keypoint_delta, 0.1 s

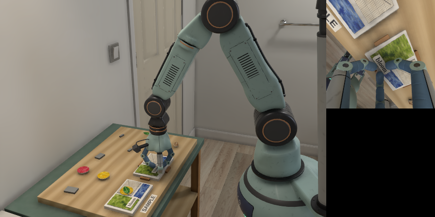R -32 638 962, -1 100 0, -11 -1 99, 19, tips 0 -18 132, 18 10 133, -13 6 132. Base. Camera 683, -1 39 92, 100 3 0

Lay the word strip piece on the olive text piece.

R503503502498499514501499485t500501500i495498497m503500499 B500500500
